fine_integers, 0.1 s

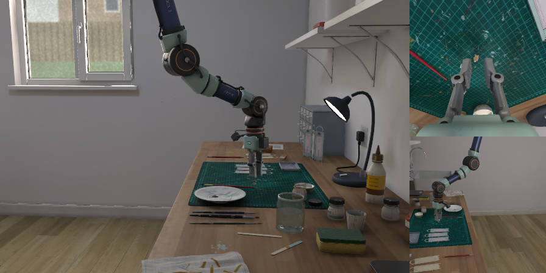R 249 -263 37, 0 -4 -100, 93 -38 2, 22. Base. Camera -1087 -595 377, 92 36 -15, 37 -93 0
24853,-26259,3699,25791,17351,-293,2171,0,0,0

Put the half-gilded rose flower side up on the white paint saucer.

24926,-25875,3234,27082,16616,1119,2171,14,4,0
